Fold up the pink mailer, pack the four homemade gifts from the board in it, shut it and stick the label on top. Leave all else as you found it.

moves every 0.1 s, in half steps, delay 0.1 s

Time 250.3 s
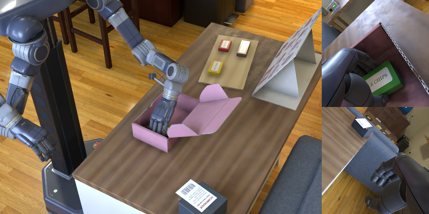C543 R397780504516598493589483458029t515525624i521569625m504569625r487570622l473572609e349798556 L489823570500600500555500583049t516487624i521423625m504422625r488422622l472410609e473793656

Lt500495500i500503500m500501500r500501500
Lt500501500i500499500m500499500r500499500l500499500
Lt500502500i500498500m500498500r500497500l500498499
Lt500503500i500497500m500496500r500496500l500496499
Lt500504500i500496500m500496500r500495500l500495498
Lt500503500i500495500m500496500r500495500l500496499
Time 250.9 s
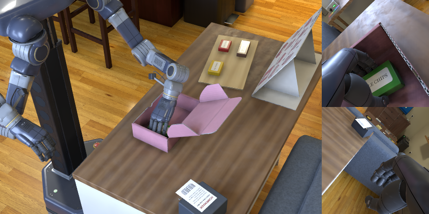C543 R397780504516598493589483458029t515525624i521569625m504569625r487570622l473572609e349798556 L489823570500600500555500583056t516490624i521420625m504419625r487419622l473408608e473793656

Lt499500500r500497500l500501500
Ll500504502
Ll500504501
Ll499502500
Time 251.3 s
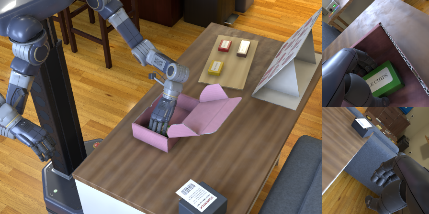C543 R397780504516598493589483458029t515525624i521569625m504569625r487570622l473572609e349798556 L489823570500600500555500583061t515492624i521415625m504416625r487415622l473410609e473793656

Ll500502500
hold
L499492504t500504500i500496500m500495500r500496500l501499500
L497460503t500506500i500494500m500493500r500494500l500498500
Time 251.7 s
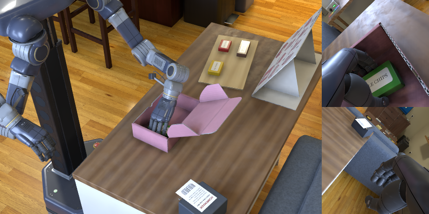C543 R397780504516598493589483458029t515525624i521569625m504569625r487570622l473572609e349798556 L489823570500600500555500583061t515491624i521415625m504416625r487415622l473412609e473793656

L496426507l500498500
L491412525l500497499
L490414549500498500500l500497499
L505432578500490500500
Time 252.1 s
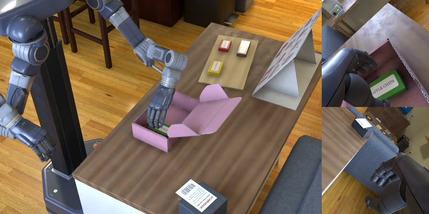C543 R397780504516598493589483458029t515525624i521569625m504569625r487570622l473572609e349798556 L487807574500600499555500583072t515497624i521410625m504409625r487409622l473409609e476791655

L525454603502478501500
L549476613502466501500
L565490616502458501500
L572496616501454502500
